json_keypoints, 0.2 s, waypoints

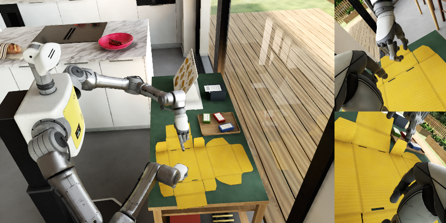R 557 -132 877, -1 11 -99, 60 79 8, 18, tips 16 26 122, 18 72 122, 6 47 79, -11 44 70. L 599 52 964, -1 -2 -100, -10 99 -2, 73, tips 9 10 133, 16 -112 134, 7 -47 81, -11 -44 71. Base. Camera 469 -966 1967, 5 79 -61, 99 -11 -5
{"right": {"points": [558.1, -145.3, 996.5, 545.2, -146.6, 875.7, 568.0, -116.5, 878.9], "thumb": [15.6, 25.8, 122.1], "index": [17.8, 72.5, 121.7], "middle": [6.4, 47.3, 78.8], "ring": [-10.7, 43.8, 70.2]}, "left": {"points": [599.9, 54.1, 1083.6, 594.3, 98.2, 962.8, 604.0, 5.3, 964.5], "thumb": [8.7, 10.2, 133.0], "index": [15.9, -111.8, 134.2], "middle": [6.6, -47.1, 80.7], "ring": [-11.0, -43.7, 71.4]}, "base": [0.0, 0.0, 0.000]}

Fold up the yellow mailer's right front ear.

{"right": {"points": [547.9, -161.7, 991.3, 533.1, -161.4, 870.3, 562.6, -130.0, 874.5], "thumb": [15.0, 23.1, 122.3], "index": [17.0, 78.7, 123.9], "middle": [6.4, 47.3, 79.8], "ring": [-10.7, 43.8, 71.2]}, "left": {"points": [602.3, 47.7, 1055.7, 602.0, 94.4, 935.7, 602.7, 0.9, 935.8], "thumb": [8.9, 10.6, 132.9], "index": [16.0, -111.9, 134.1], "middle": [6.6, -46.9, 81.0]}, "base": [0.0, 0.3, 0.000]}
